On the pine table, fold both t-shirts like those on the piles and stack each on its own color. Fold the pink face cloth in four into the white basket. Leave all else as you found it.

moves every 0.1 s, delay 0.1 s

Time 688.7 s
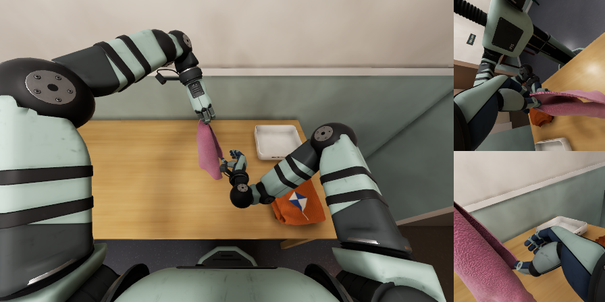C553 R505629339439542567574500567034t512516604i518563605m503562605r489563602e566572308 L486585345520597513465494594000t517465606i517454607m506458606r490462602e445534294 E500552

hold
hold
hold
hold
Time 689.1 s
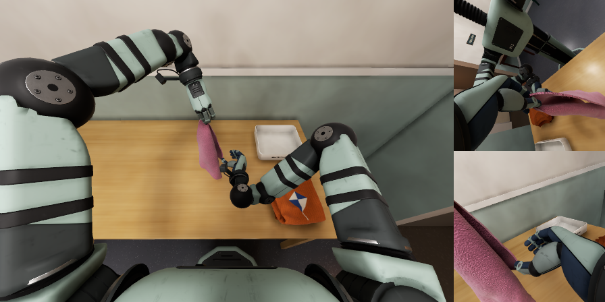C553 R505629339439542567574500567034t512516604i518563605m503562605r489563602e566572308 L486585345520597513465494594000t517465606i517454607m506458606r490462602e445534294 E500552

hold
hold
hold
hold
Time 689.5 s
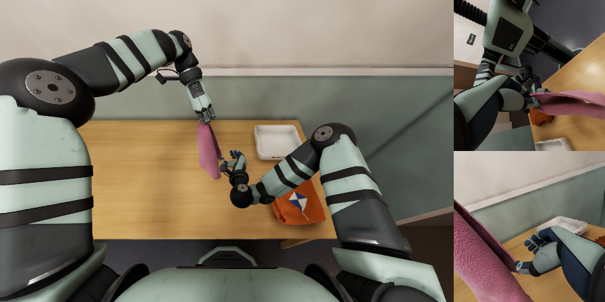C553 R505629339439542567574500567034t512516604i518563605m503562605r489563602e566572308 L486585345520597513465494594000t517465606i517454607m506458606r490462602e445534294 E500552

hold
hold
hold
hold
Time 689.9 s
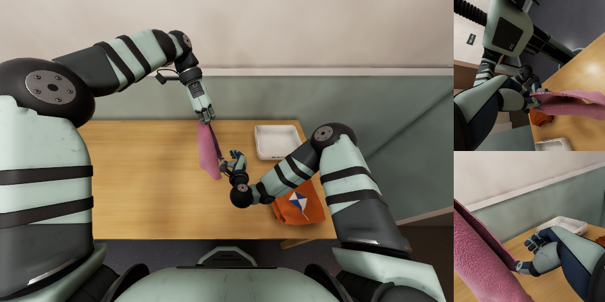C553 R505629339439542567574500567034t512516604i518563605m503562605r489563602e566572308 L486585345520597513465494594000t517465606i517454607m506458606r490462602e445534294 E500552

hold
hold
R499500500
R498500502
R496500504
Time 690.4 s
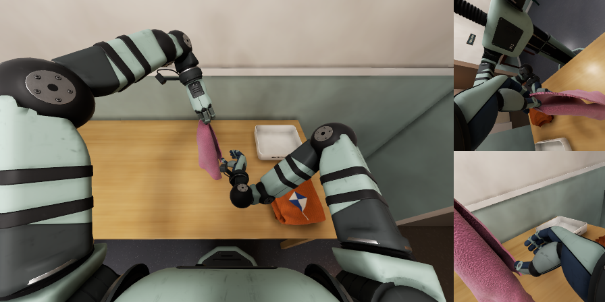C553 R505629340439542567574500567034t512516604i518563605m503562605r489563602e566573308 L486585345520597513465494594000t517465606i517454607m506458606r490462602e445534294 E500552

R495499506
R494499508
R495500509
R496501509
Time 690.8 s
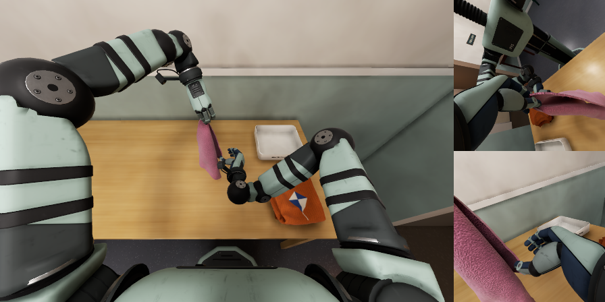C553 R502629344439542567574500567034t512516604i518563605m503562605r489563602e569579308 L486585345520597513465494594000t517465606i517454607m506458606r490462602e445534294 E500552

R496501509
R497502510
R498505509
R499507508
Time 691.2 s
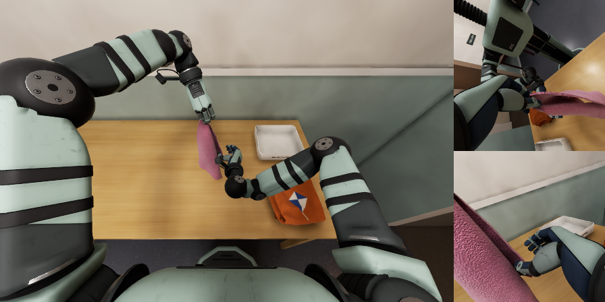C553 R501630348439542567574500567034t512516604i518563605m503562605r489563602e571586307 L486585345520597513465494594000t517465606i517454607m506458606r490462602e445534294 E500552

R499508507501500499500
R500509506
R500510504
R500511502
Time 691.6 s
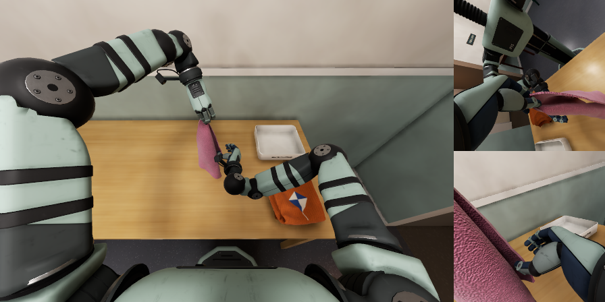C553 R501635351440542568574499567034t512516604i518563605m503562605r489563602e572592306 L486585345520597513465494594000t517465606i517454607m506458606r490462602e445534294 E500552

R500510500
R500511499
R500510498
R500508498
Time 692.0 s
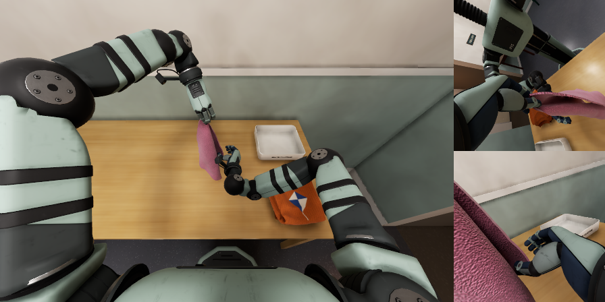C553 R501640352440542568574499567034t512516604i518563605m503562605r489563602e571594306 L486585345520597513465494594000t517465606i517454607m506458606r490462602e445534294 E500552

R500504498
R500502498
hold
hold
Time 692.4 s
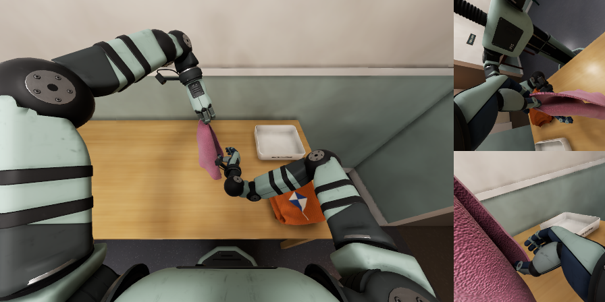C553 R501641352440542568574499567034t512516604i518563605m503562605r489563602e570595306 L486585345520597513465494594000t517465606i517454607m506458606r490462602e445534294 E500552

hold
hold
hold
R501499497
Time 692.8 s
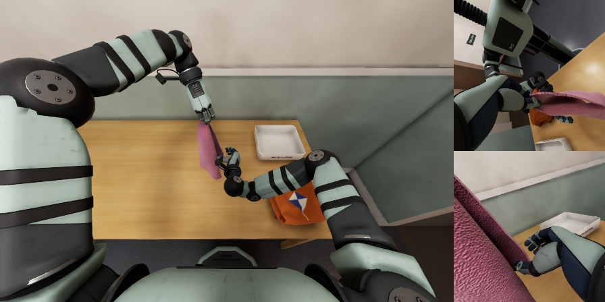C553 R501641352440542568574499567034t512516604i518563605m503562605r489563602e570595306 L486585345520597513465494594000t517465606i517454607m506458606r490462602e445534294 E500552

hold
R501500498
hold
hold
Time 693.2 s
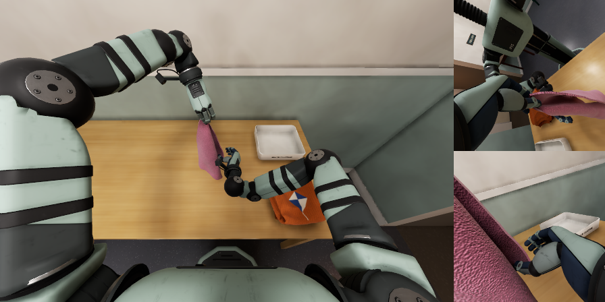C553 R501641352440542568574499567034t512516604i518563605m503562605r489563602e570595306 L486585345520597513465494594000t517465606i517454607m506458606r490462602e445534294 E500552

R500499498
hold
hold
hold
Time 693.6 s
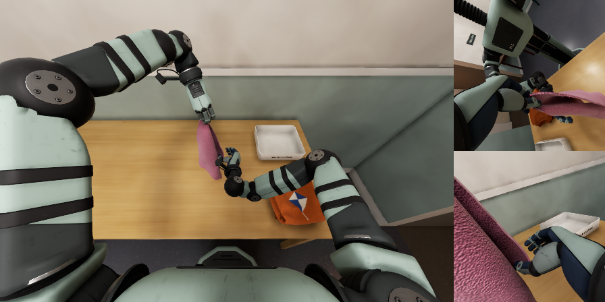C553 R501641352440542568574499567034t512516604i518563605m503562605r489563602e570595306 L486585345520597513465494594000t517465606i517454607m506458606r490462602e445534294 E500552

hold
hold
hold
hold
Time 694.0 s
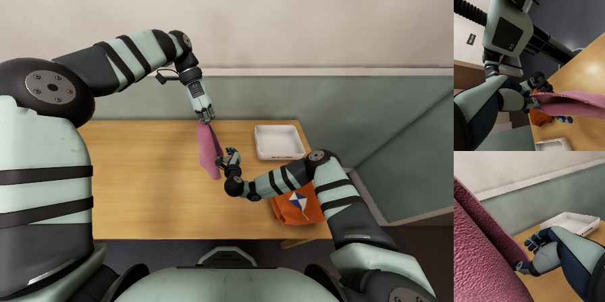C553 R501641352440542568574499567034t512516604i518563605m503562605r489563602e570595306 L486585345520597513465494594000t517465606i517454607m506458606r490462602e445534294 E500552

hold
hold
hold
hold
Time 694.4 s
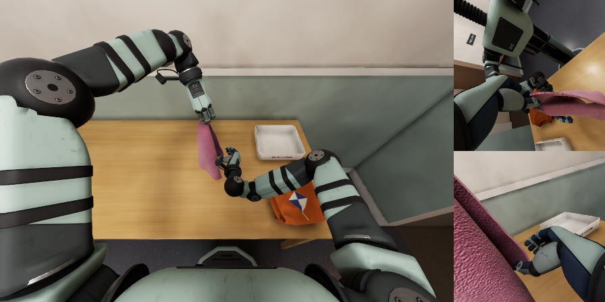C553 R501641352440542568574499567034t512516604i518563605m503562605r489563602e570595306 L486585345520597513465494594000t517465606i517454607m506458606r490462602e445534294 E500552

hold
hold
hold
hold
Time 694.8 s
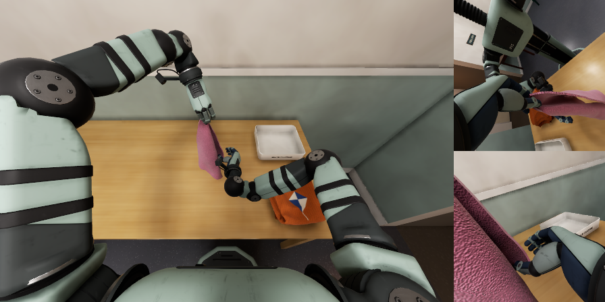C553 R501641352440542568574499567034t512516604i518563605m503562605r489563602e570595306 L486585345520597513465494594000t517465606i517454607m506458606r490462602e445534294 E500552

hold
hold
hold
hold
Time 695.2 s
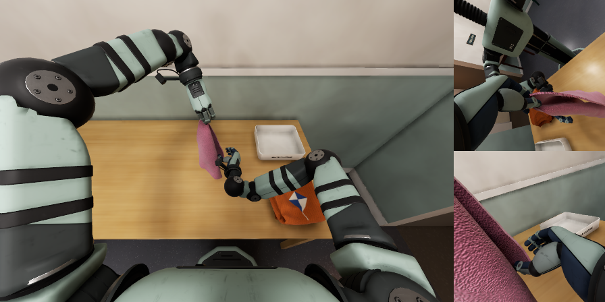C553 R501641352440542568574499567034t512516604i518563605m503562605r489563602e570595306 L486585345520597513465494594000t517465606i517454607m506458606r490462602e445534294 E500552

hold
hold
hold
hold
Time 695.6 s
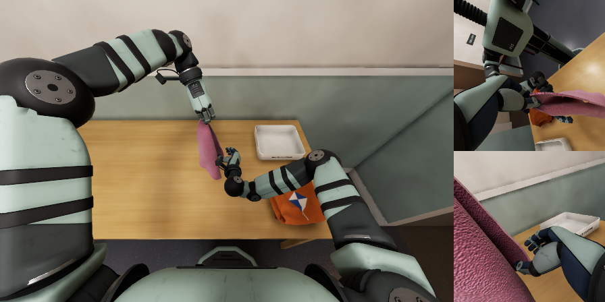C553 R501641352440542568574499567034t512516604i518563605m503562605r489563602e570595306 L486585345520597513465494594000t517465606i517454607m506458606r490462602e445534294 E500552

hold
hold
hold
hold
Rt500503500i500498500m500497500r500498500
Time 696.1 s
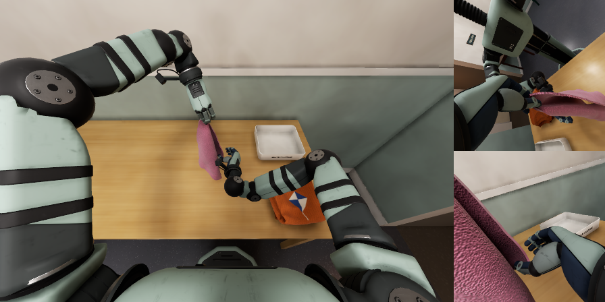C553 R501641352440542568574499567034t512516604i518563605m503562605r489563602e570595306 L486585345520597513465494594000t517465606i517454607m506458606r490462602e445534294 E500552

R499500497t500505500i500496500m500495500r500496500
R499500496m500495500
R498500496t500504500i500496500m500495500r500496500
R497500495t500504500i500496500m500495500r500496500
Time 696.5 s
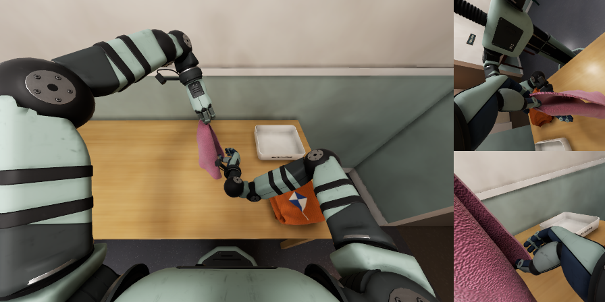C553 R500641351440542568574499567025t512520604i518559605m503557605r489559602e569594306 L486585345520597513465494594000t517465606i517454607m506458606r490462602e445534294 E500552

R497500495t500504500i500496500m500495500r500496500
R498500495500499501500t500504500i500496500m500495500r500496500
R498500495t500504500i500496500m500495500r500496500
R498500495t500504500i500496500m500495500r500496500
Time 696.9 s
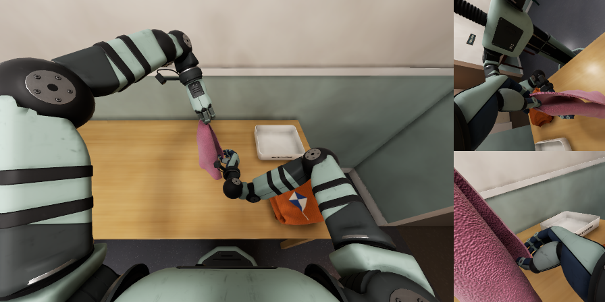C553 R499642350439542567574500567015t513525604i518554605m503551605r489554602e568593307 L486585345520597513465494594000t517465606i517454607m506458606r490462602e445534294 E500552

Rt500504500i500496500m500495500r500496500
R498500496t500504500i500496500m500495500r500496500
Rt500504500i500496500m500494500r500496500
Rt500505500i500496500m500494500r500496500
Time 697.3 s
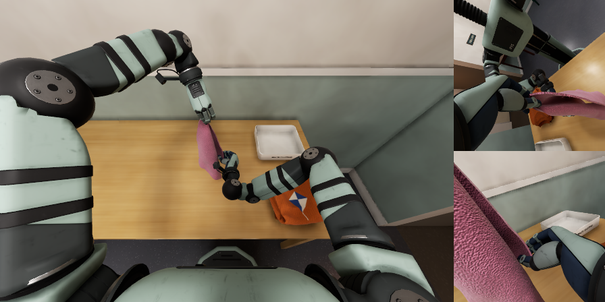C553 R498642349439542567574500567005t513529605i518549605m503545606r489549602e566593307 L486585345520597513465494594000t517465606i517454607m506458606r490462602e445534294 E500552

Rt500505500i500496500m500494500r500496500
Rt500505500i500495500m500495499r500496500
R500499498499500500500t500507500i500495500r501495500
Rt500504499i500494499r501495500
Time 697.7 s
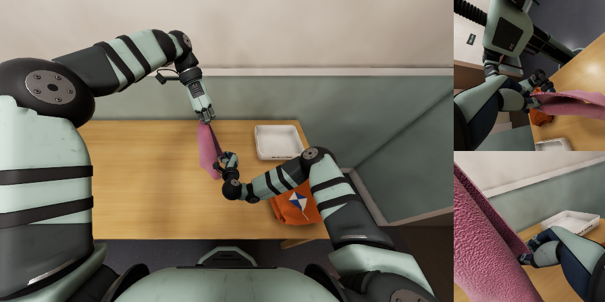C553 R498642349439542567574500567001t512530606i518546606m503542607r489544602e567593307 L486585345520597513465494594000t517465606i517454607m506458606r490462602e445534294 E500552

Ri500493498r500495500
Rt500505498r500496500
Rt501516495i499494498m501494497r500497500
Rt502524492i498491496m501492496
